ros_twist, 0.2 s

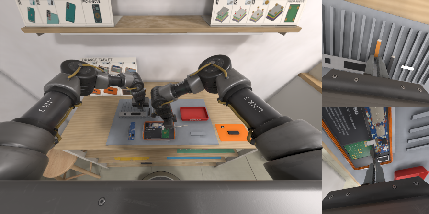R 454 -71 43, 0 -28 -96, 100 1 0, 5. L 606 135 27, 13 0 -99, 0 -100 0, 10. Base. Head 0 52. Camera 126 0 670, 61 0 -79, 0 -100 0

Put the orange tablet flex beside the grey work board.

right_twist: {linear: {x: 0.000, y: 0.000, z: 0.000}, angular: {x: 0.00, y: 0.00, z: 0.00}}
right_gripper: {position: 0.000}
left_twist: {linear: {x: 0.001, y: 0.000, z: -0.004}, angular: {x: 0.00, y: 0.00, z: 0.00}}
left_gripper: {position: 0.008}
cmd_vel: {linear: {x: 0.000, y: 0.000}, angular: {z: 0.00}}
head: {pan: 0.00, tilt: 0.00}
